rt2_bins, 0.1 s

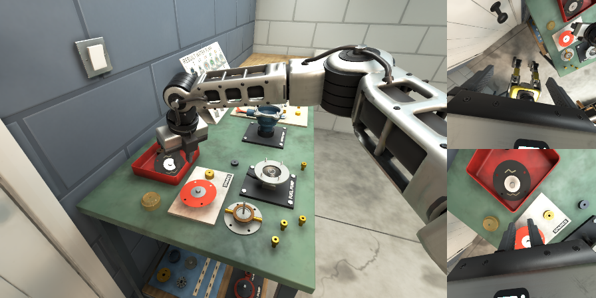R 558 -123 108, 23 4 -97, 19 -98 0, 25. L 380 136 458, 0 0 -100, 0 -100 0, 110. Base. Head -25 36. Camera 119 -37 460, 73 -34 -59, -42 -91 0

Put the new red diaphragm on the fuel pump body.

0 113 124 127 126 141 128 193 128 128 128 128 128 128 0 128 128 128 128 128
